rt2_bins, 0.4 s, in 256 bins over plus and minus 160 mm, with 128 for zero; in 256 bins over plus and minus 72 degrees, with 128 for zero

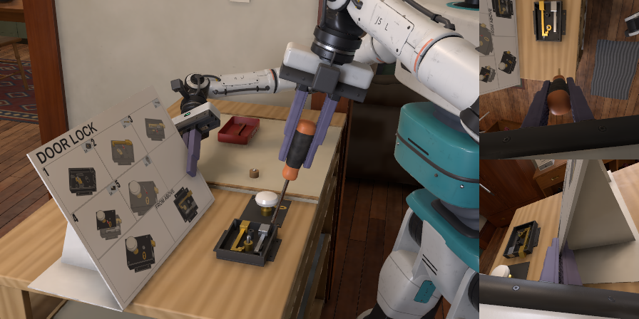R 560 -217 87, 18 86 -48, 75 -43 -50, 3. L 425 131 266, 23 -7 -97, -93 29 -24, 29. Base. Camera 673 896 610, -18 -90 -40, -98 19 2

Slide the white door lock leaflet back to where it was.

0 130 97 128 128 128 132 255 128 128 128 128 128 128 252 128 128 128
